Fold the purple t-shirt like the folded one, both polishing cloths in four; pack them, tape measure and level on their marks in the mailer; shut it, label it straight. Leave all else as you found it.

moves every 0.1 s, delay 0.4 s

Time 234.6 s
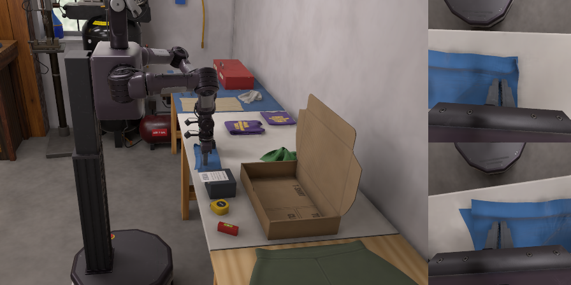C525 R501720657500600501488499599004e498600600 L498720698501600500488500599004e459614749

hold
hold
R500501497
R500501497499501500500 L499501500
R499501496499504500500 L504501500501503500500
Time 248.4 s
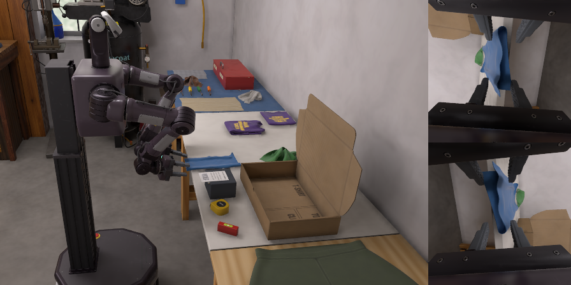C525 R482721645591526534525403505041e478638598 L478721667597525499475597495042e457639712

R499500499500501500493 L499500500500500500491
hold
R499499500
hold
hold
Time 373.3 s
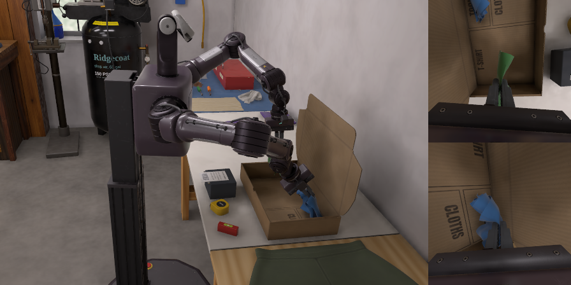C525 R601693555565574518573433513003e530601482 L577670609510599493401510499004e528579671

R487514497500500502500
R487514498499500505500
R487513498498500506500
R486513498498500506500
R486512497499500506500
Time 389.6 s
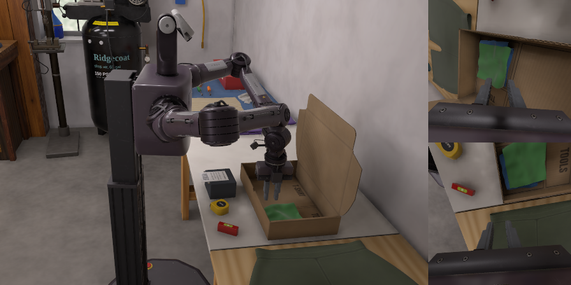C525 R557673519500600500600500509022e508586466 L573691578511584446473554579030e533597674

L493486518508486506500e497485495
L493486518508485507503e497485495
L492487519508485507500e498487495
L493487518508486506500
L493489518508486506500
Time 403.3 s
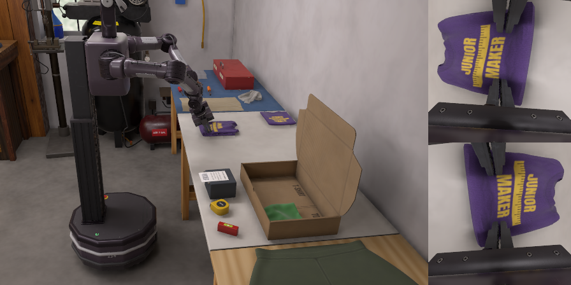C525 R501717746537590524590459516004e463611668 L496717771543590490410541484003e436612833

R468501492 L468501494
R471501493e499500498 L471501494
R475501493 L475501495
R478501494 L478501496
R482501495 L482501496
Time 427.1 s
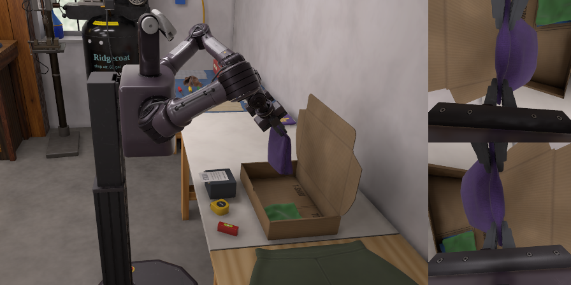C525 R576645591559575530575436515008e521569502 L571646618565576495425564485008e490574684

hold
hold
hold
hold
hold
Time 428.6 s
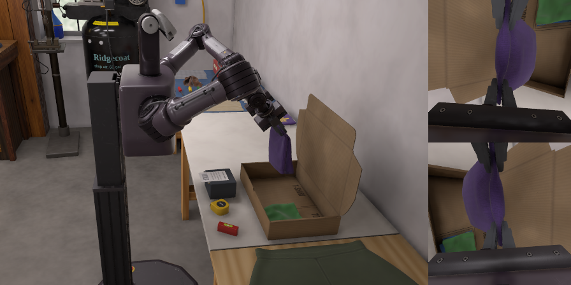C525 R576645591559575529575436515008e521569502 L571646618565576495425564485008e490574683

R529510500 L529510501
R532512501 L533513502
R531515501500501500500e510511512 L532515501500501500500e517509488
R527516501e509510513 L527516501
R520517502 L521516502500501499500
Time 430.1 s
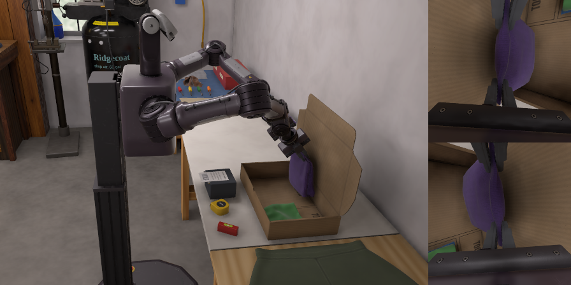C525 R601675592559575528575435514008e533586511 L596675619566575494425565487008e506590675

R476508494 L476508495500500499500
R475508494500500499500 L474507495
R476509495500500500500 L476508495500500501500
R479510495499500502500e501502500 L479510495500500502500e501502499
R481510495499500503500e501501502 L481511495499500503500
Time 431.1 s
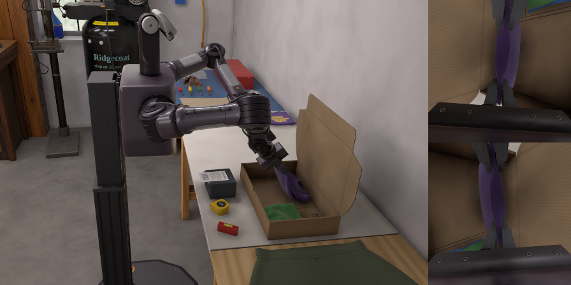C525 R580687588559576528576436514008e534592505 L575687615565576494424564487008e505594679

R485516497498500509500 L486516497498500509500
R486516497498500509500 L486516497498500509500
R488515498498500509500e502504506 L487516497498500508500e504505496
R489515497498500509500 L489515497498500508500
R489516497498500509500 L490516498498500509500
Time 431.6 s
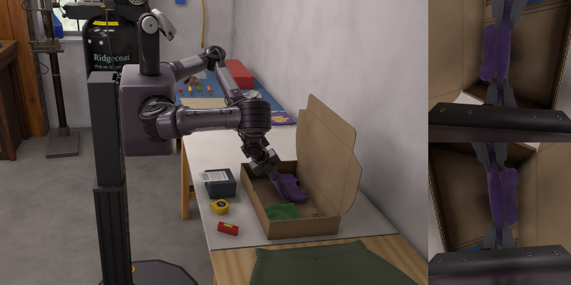C525 R571696587549583527583446515008e534596505 L567695613555583492417554486008e506597679

R490517497498500509500 L490517498498500509500
R492516498498500509500 L491516498498500509500
R492516499498500509500 L492515498498500509500
R493512499498500508500 L493512498498500509500
R494508499498500508500 L495508499498500508500
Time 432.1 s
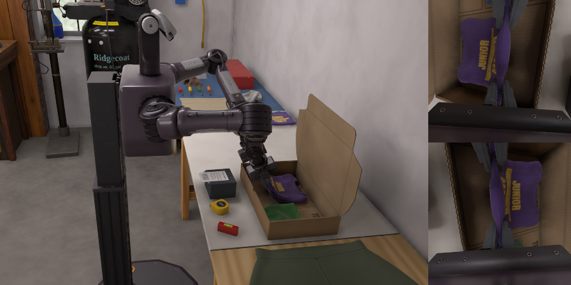C525 R566705586534591524591462516008e535599507 L561705612541591490409539484008e507601677

R497503499498500505500 L497504500499500505500
R498501499
hold
hold
hold
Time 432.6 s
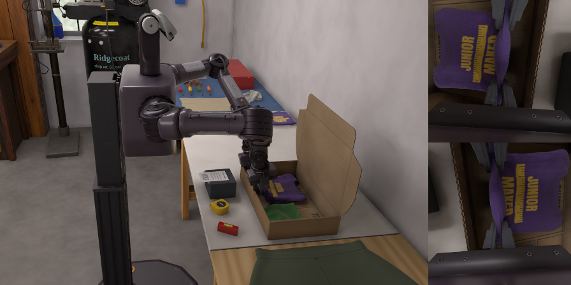C525 R563711585521596521595476517008e537603509 L558711612527596487404524483008e509604676

hold
hold
L499499501
hold
hold
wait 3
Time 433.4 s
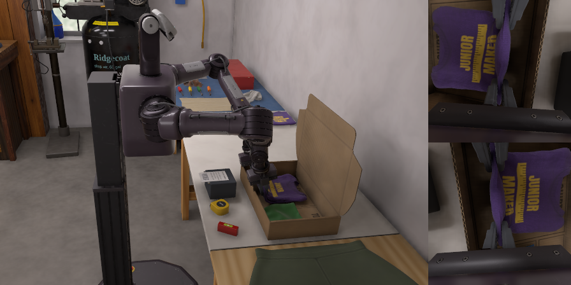C525 R563711585521596521595476517008e537603510 L558711612527596487404524483008e509604676

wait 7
R499502500500500501500 L499502500500500501500
R499505500500500502500 L498505500499500502500
R498506499500500503500 L498506500499500502500
R498506499500500502504 L499506500500500502505
hold
R499500499499500500510 L499501500500500501510
R499499500e501499506
R500499501500500500508e500498503 L499499500500500500508
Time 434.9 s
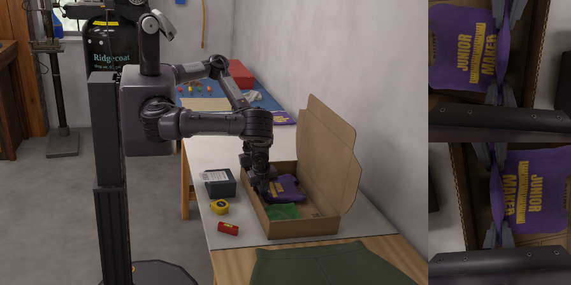C525 R563713585518596521596479517008e537605510 L558713612524596486404522483008e509606675

Re500500502 Le502498497
hold
hold
hold
R498496500 L499497500
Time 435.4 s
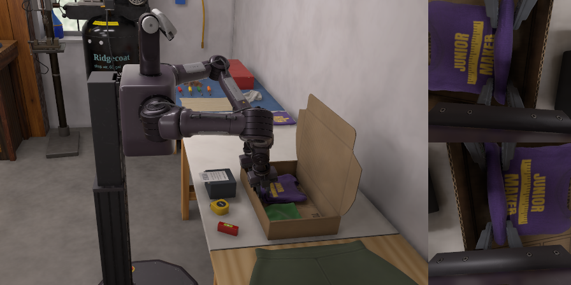C525 R563714585517596521596479517026e537604511 L558714612523596487404521483026e510605675

R498493499 L498493500
R497490499 L497490499
R496489499 L496489499
R495490499 L495489499
R494491498 L494490499
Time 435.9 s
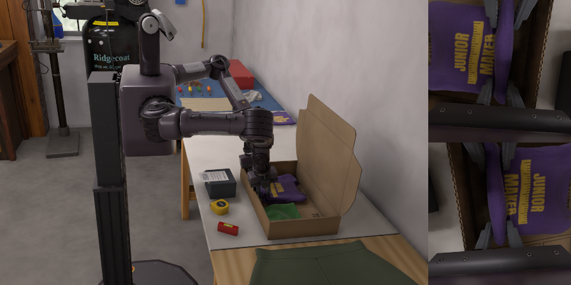C525 R563713585517596521596479517026e537603510 L558713612523596487404521483026e509604675

R494490498 L493491498
R494489499 L494489498
R496486500 L496485499
R497482500e498489499 L498482500
R498479499e497487498 L498479500
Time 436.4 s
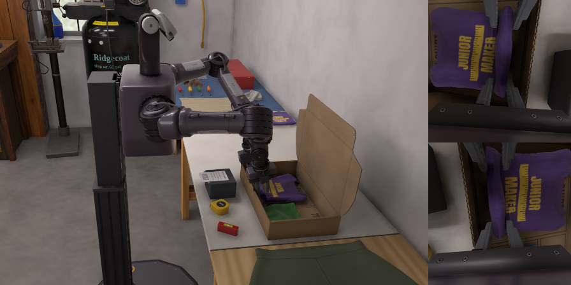C525 R561708585517596521596479517026e536600508 L556708612523596487404521483026e508601676

R499478499e497489498 L498478500
R499481500e497490497 L498482499
R499486500 L500486499
R499493500 L499493500
hold
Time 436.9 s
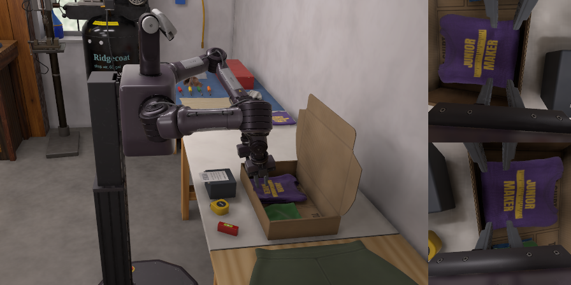C525 R559699584517596521596479517026e534594506 L554699612523596487404521483026e506596678

hold
hold
R496499496499506503509 L498498502500500501500
R492498493498513505518 L497497504500500502500
R488498490498515505500 L495495508500499502500
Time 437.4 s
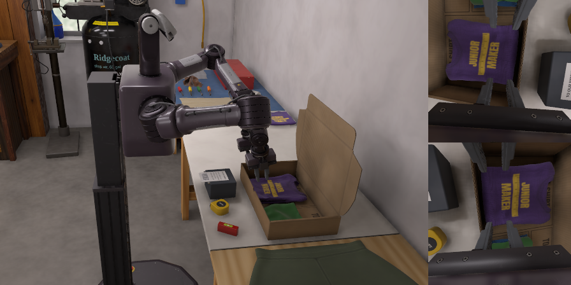C525 R559694585517596521596479517026e534592506 L554694612523596487404521483026e505594679

R484498487498515505526 L493494512500499503500e494495506
R480497484497515506500 L492492515499500503500e490492509
R478496482497514506517 L491490517500500502500e488494511
R477496482497514506500 L490489520500500503500
R476497483498515506509 L490488521500500503500
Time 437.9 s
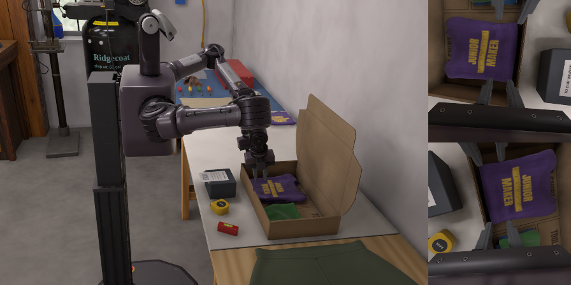C525 R556694581514598516599486500037e533593504 L553693614520597487403518483026e503593681

R476498486498515506500 L489488523500500503500
R477499489497514505503 L489487524500500503500
R478501491498514503500e500500499 L489487525500500503500
R478505493500514501500 L489487525500500503500
R478510493500514500500 L488488523500500503500
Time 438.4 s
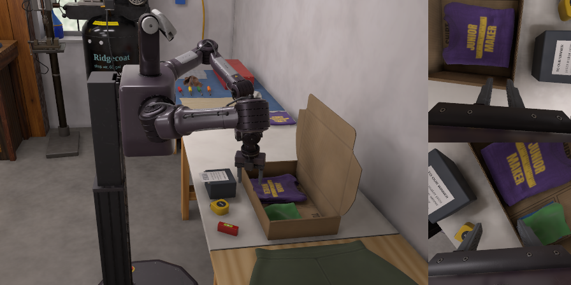C525 R543692573506599509596497472070e532593499 L549687625515598487402513482026e494590689

R477513493500513500505 L489489521500500503500
R477515493500513500500 L490489520e486495506
R478516493500514500503 L491490519500500503500
R480516494500514500500 L492491516500500503500
R483514495500514500503 L494493513500500503500
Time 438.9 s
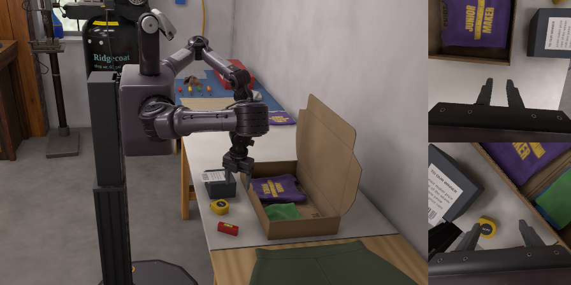C525 R531695569504600506585500447078e532596498 L544680639510599486402507483026e484589697

R487511496500514500500 L495495508500500503500
R492507497500513500500 L496496504
R496503498500508500500e501500502 L498497501500500501500
L499499500
hold
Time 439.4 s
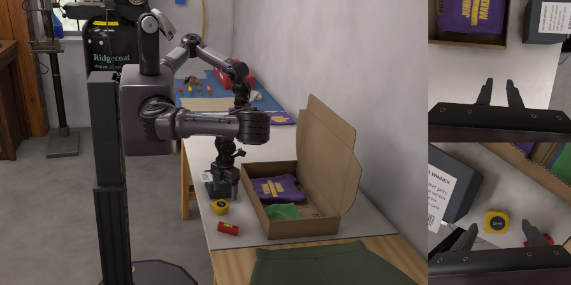C525 R520704566505600504568500426084e534603500 L540676648504599486402502483026e479587699

hold
hold
hold
L499499498
hold
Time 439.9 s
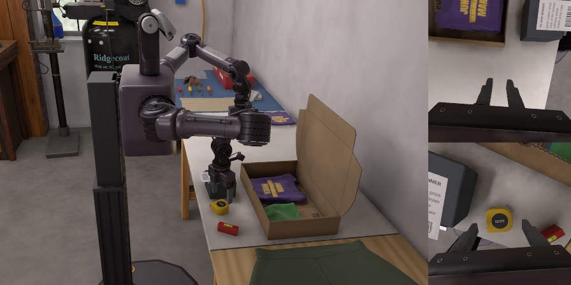C525 R519705566506600504560500420084e534603501 L540676649503599486402500483026e478587700

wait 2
R498504499
R498509499500500500497
R499515499
R499520498
R498522498
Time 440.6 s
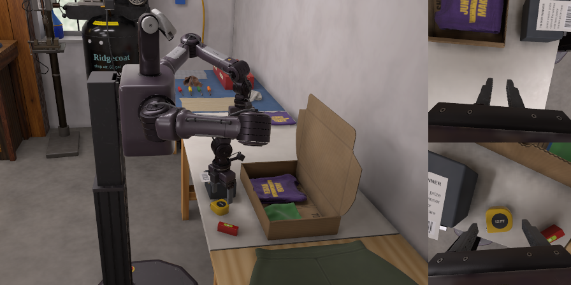C525 R519706566506600504560500420084e534603501 L540675649503599486402500483026e478587699

R498521499
R498516499
R499511499
R499505499
R499501499
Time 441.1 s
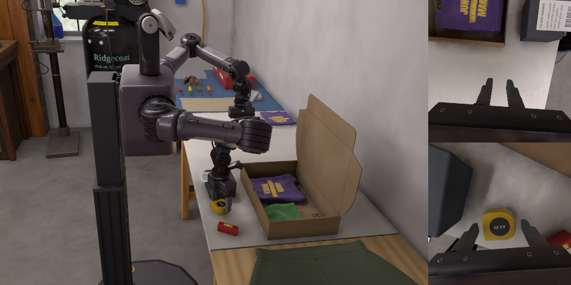C525 R518717566505600504560500420081e535611502 L540675649503599486402500483026e478587699

hold
R499499499501500500487
hold
hold
hold
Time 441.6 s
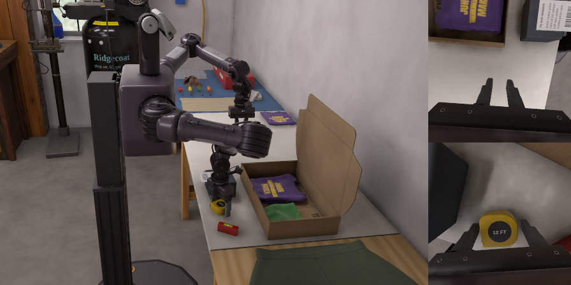C525 R518720565506600504560500420081e535613503 L540675649503599486402500483026e478587699

hold
hold
R500500500500500500489
hold
hold
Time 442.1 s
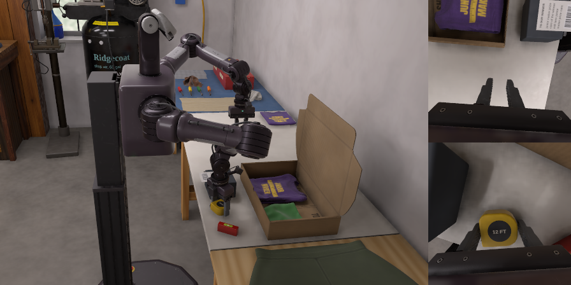C525 R518720565506600504560500420068e535613502 L540675649503599486402500483026e478587699

hold
R499500499500500500490
R499500499500500500490
R499500499500500500490
hold
hold
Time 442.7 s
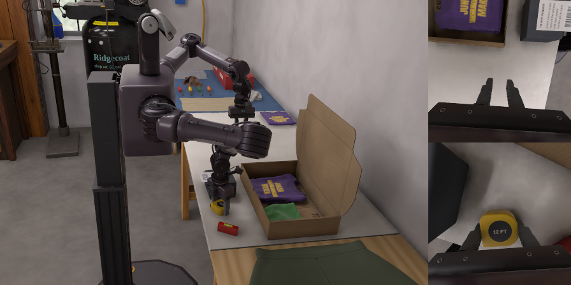C525 R518720565505600504560500420062e535613502 L540675649503599486402500483026e478587699

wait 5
R500495500
R500489500500501500500e500492500
R501482499e500486499
R502476499500501500500
R503473499
R504472499500501500500
R505474499
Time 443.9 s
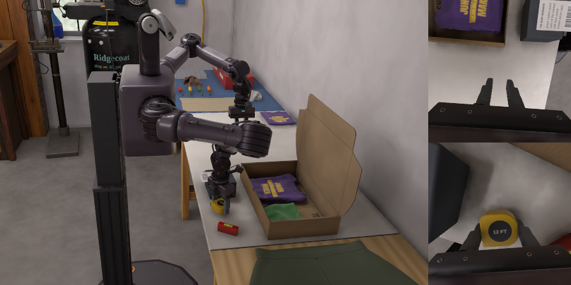C525 R519717566506600504560500420062e535611502 L540676649503599486402500483026e478587699

R506477499500502500500
R510481500500503500500
R514484500500504500500
R521485499500504500500e496490495
R526486499500505500500e496490495
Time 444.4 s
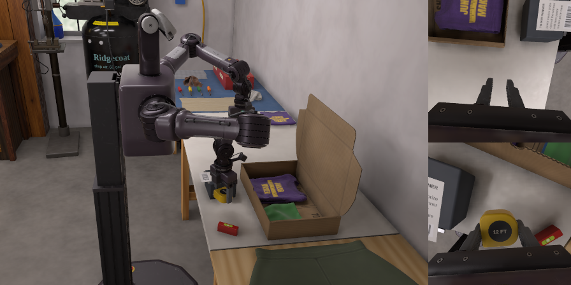C525 R521702565506600504558500419062e533601497 L540675649503599486402500483026e478587699

R530487499500505499500e496491496
R533489499500504499500
R535492500500504500500
R535494500500505500500
R536497500500505499500
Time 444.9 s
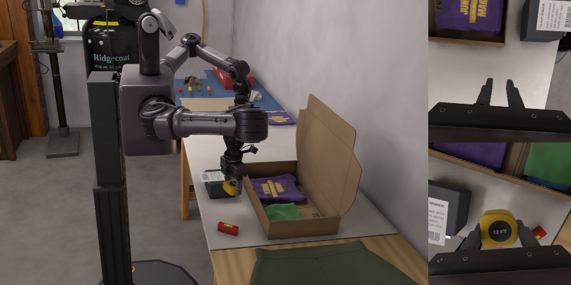C525 R532694565506600504551500414062e530596494 L540676649503599486402500483026e478587699

R537499500500506499500
R539500500500506500500e505500512
R542500500500506500500e505498514
R544500500500506499500
R544500500500506499500
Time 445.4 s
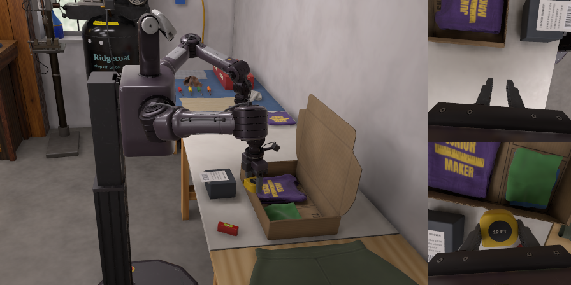C525 R553691564506600503543500410062e531596496 L540675649503599486402500483026e478587699

R542500501500505499500
R539500501500505499500
R535501501500506500500
R531502501500506500500e505505525
R527505501500505499500e504506524
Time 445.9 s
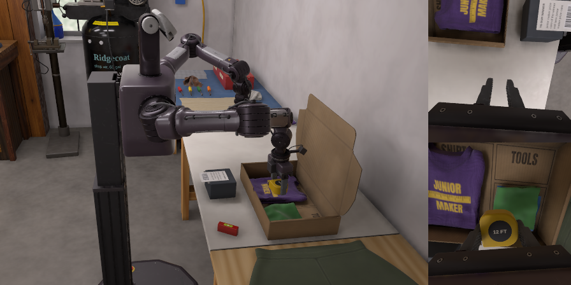C525 R577692563506600502532500405062e534597504 L540675649503599486402500483026e478587699

R524509502500504499500e504512525
R521516501500503499500e504518527
R519521501500503499500e503520526
R515522501501503500500e502520524
R510521500501502500500
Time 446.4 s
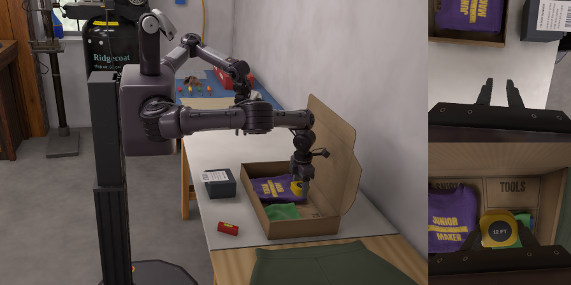C525 R595694563507600501523500403062e538601517 L540676649503599486402500483026e478587700

R505520500500501499500
R501519499
R499516499
R499512499
R498506499
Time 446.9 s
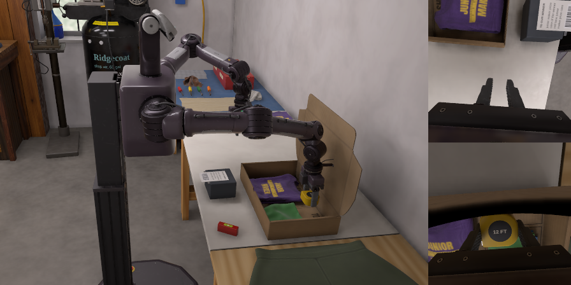C525 R605706564507600502518500402062e539610527 L540676649503599486402500483026e478588700

hold
hold
hold
hold
hold
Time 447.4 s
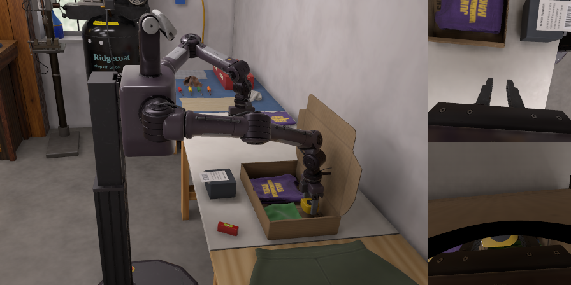C525 R605713564507600501518500402062e539614529 L540675649503599486402500483026e478588700

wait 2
R498501499
R499504499
R500508499
R501510499
R500509498
R500506498
R499502498
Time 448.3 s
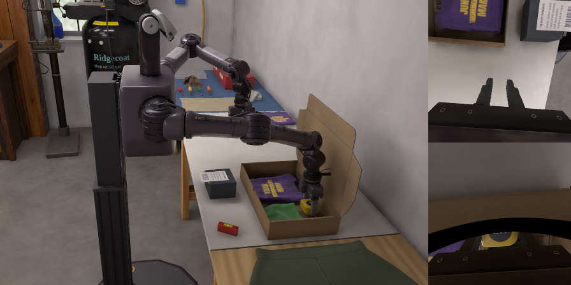C525 R605715564507600501518500402062e539616530 L540675649503599486402500483026e478588700

hold
hold
hold
hold
R498499499500501500516
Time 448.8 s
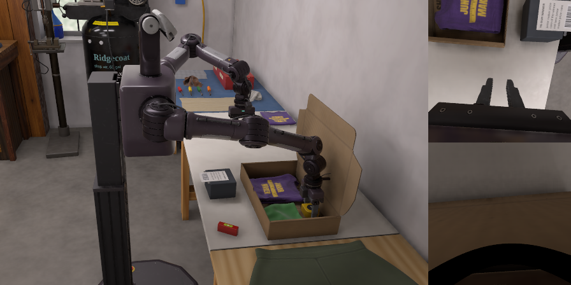C525 R606719564507600501518500402062e538619532 L540675649503599486402500483026e478587700

hold
hold
hold
hold
hold
hold
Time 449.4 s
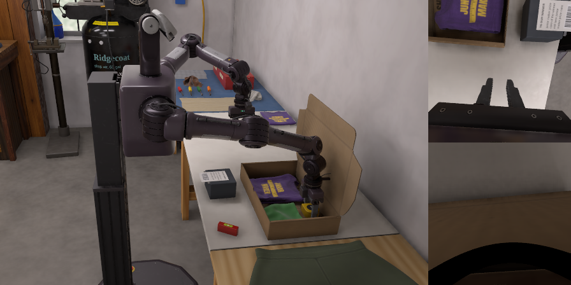C525 R606719564507600501517500401075e538619532 L540675649503599486402500483026e478588700

hold
R498496498
R498491498
R497483498
R496476497
R496470497
R495469497e500480494
R495471498
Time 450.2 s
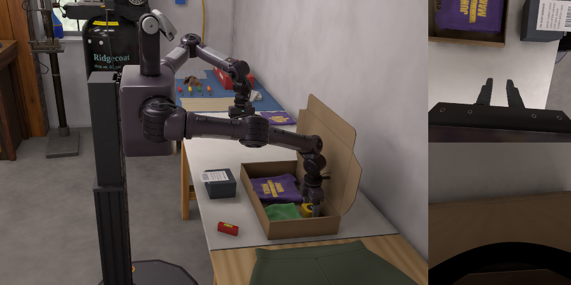C525 R606716564507600501517500401078e539617531 L540676649503599486402500483026e478588700

R495475497
R492481496500500501497
R488487493
R481491490500501500494
R473492486 L499499498501500500500
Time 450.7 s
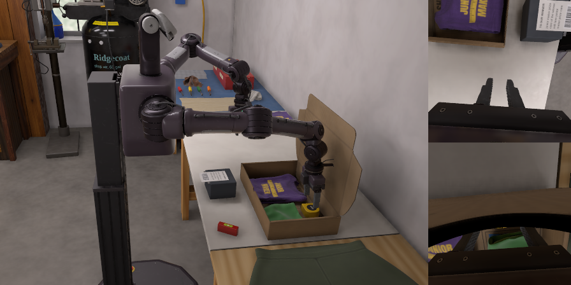C525 R604701563507600501517500401078e539606524 L540675649503599486402500483026e478587700

R467491482500501500497e494490464
R462492480501502500500e492490464
R458494480500502500497
R456495480 L499499500
R457496480500501501496
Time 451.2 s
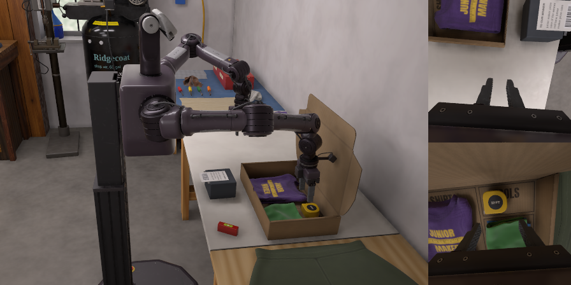C525 R594695559507600501516500401068e536600509 L540676649503599486402500483026e479587699

R459497481
R459500482500502500500e486499474
R459503483500502500500
R457506483500502501496
R454509483500502501500
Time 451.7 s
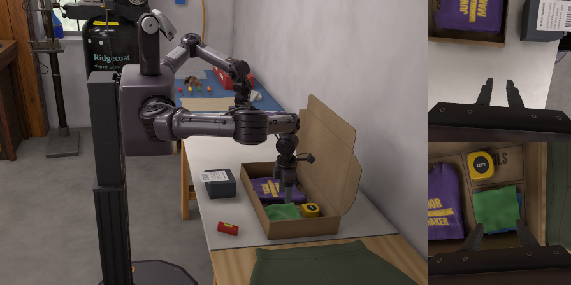C525 R571692549507600501513500401062e527598488 L540675649503599487402500483026e479587699

R453512483500502500500e485507479
R454513483500502500500
R457513484500503501496
R462513486500503501500
R470510489500502500500
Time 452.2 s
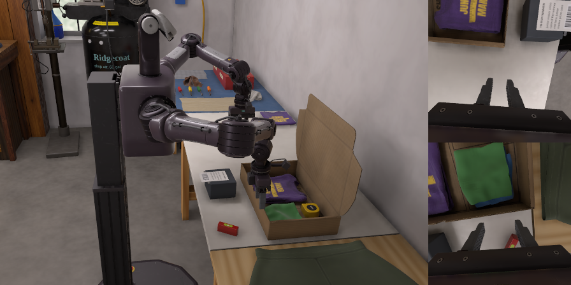C525 R547695541507600501509500400058e518601474 L540675649503599487402500483026e479587699

R479507492500502500500
R488504496
hold
hold
hold
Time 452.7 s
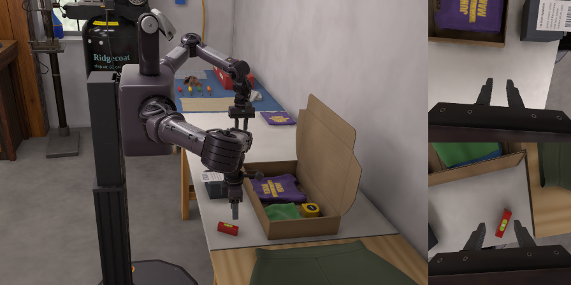C525 R527702534507600501505500400054e510606466 L540675649503599487402500483026e479587699

hold
hold
hold
R500500501
hold
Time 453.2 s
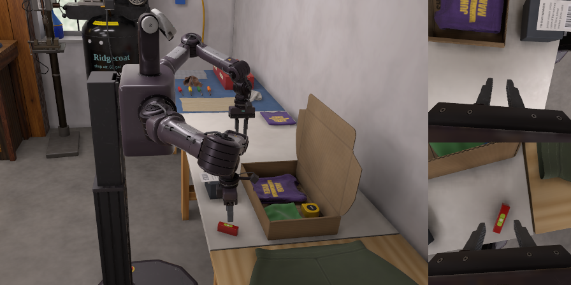C525 R525702534507600501504500400054e509606466 L540675649503599487402500483026e479587699

hold
hold
R498504499500502500497
R498511499500503500500
R497518499500503500500
R496523499500504500500e505514503
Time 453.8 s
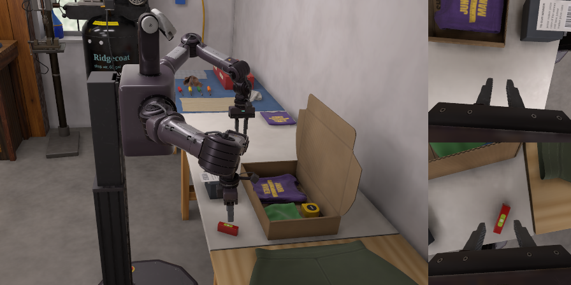C525 R525703534507600501504500400054e510606466 L540675649503599487402500483026e479587699

R496526499500504500500e503518503
R496525499500503500497e502519501
R497519499500503499500
R497513500500503499500
R498506500500502500500
